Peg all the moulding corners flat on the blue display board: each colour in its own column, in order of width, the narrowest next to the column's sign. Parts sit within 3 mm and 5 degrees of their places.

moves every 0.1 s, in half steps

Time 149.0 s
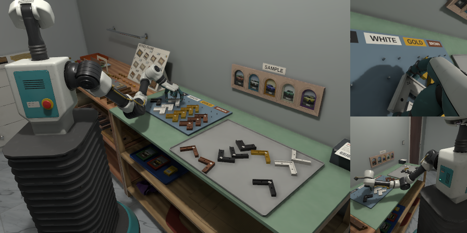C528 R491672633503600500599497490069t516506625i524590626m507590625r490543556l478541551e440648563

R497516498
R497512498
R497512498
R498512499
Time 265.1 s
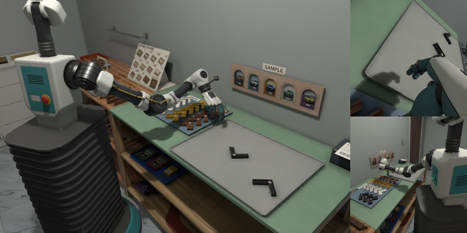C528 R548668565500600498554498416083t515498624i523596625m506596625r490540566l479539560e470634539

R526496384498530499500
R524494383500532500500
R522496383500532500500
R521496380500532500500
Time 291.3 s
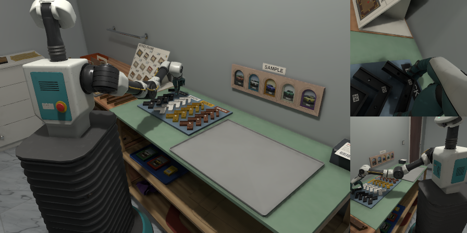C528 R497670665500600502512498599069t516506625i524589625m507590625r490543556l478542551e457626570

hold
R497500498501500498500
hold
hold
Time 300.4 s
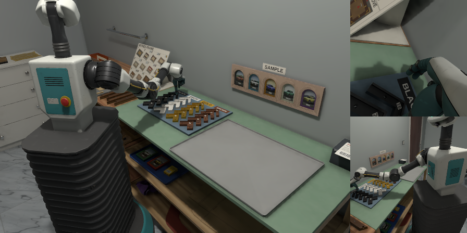C528 R497673677501600509511491599084t515497624i524595625m506596625r490540566l478539560e457630579

R497526498
R498528496t501502500
R496528495t501503500
Rt501504500
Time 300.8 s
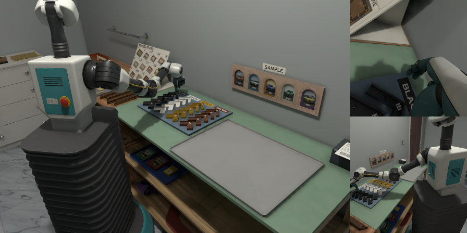C528 R498673678501600508511492599086t515495624i524595625m506596625r490540566l478539560e457628581

hold
Rt500505501
R495524496
R495510496t500505501
R496494495
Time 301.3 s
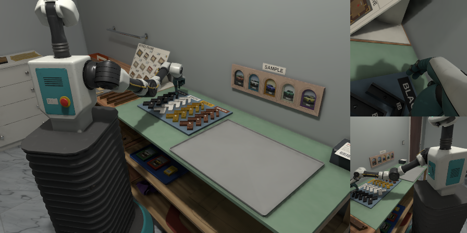C528 R498674677501600507511493599084t515496624i524595625m506596625r490540566l478539560e457628581

R496484495t501505501
R497480498t501504501
Rt500499500
R497492498t500497500
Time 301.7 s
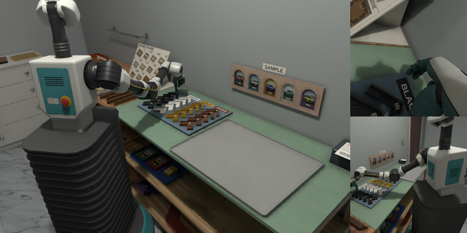C528 R497671677501600509511491599080t515501625i524595625m506596625r490540566l478539560e457631579

R497506498
R498516499
R498520499
R497518498
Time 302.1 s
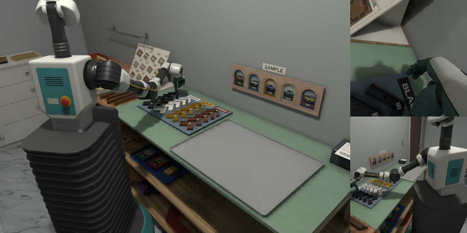C528 R498673677501600509511491599084t516497625i524595625m506596625r490540566l478539560e457630579

R497524498t499501500
R495530496t499502500
R496532495
hold
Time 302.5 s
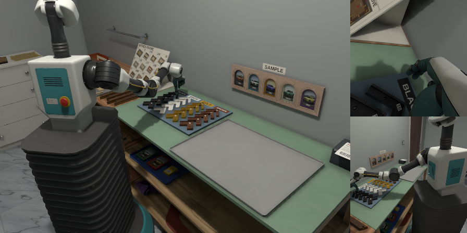C528 R497673678501600508511492599086t515495624i524595625m506596625r490540566l478539560e457628581

Rt500504501
Rt500505501
hold
R496520495t500494500i500507500m500510500
R496504495t499492499
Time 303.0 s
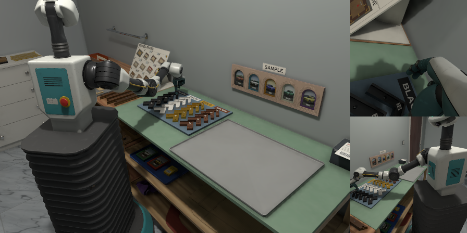C528 R498673678501600507511493599087t515496624i524598626m507599626r490540566l478539560e457628581

R490476490t500491498i500507499
R482440481t500492498i500504499
R466412472
R449410461t500499500
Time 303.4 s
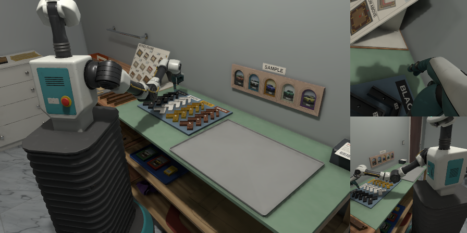C528 R495664675501600509511491599096t515486622i524605624m507606625r490540566l478539560e456634577

R435424453t500502501
R427436444
R429454445
R437468451
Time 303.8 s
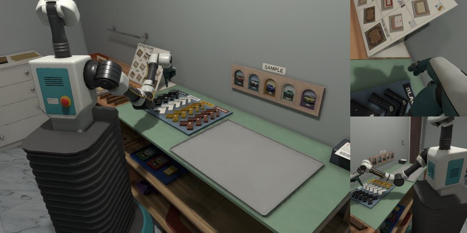C528 R481652664501599510511490599096t515488623i524606624m507606625r490540566l478539560e450643572

R454482465
hold
R492496497
hold
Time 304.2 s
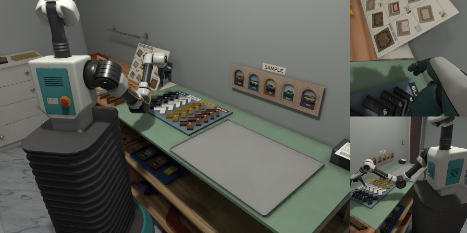C528 R476650660501600509511490599096t515488623i524606624m507606625r490540566l478539560e446646570

hold
R497496498
hold
hold
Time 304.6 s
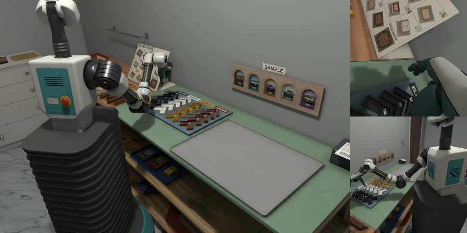C528 R476650660501600509511491599096t515488623i524606624m507606625r490540566l478539560e446645570

hold
hold
hold
hold
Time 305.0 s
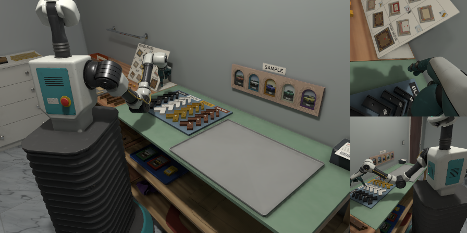C528 R476650660501600509511491599096t515488623i524606624m507606625r490540566l478539560e446645570

hold
hold
hold
hold
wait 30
done
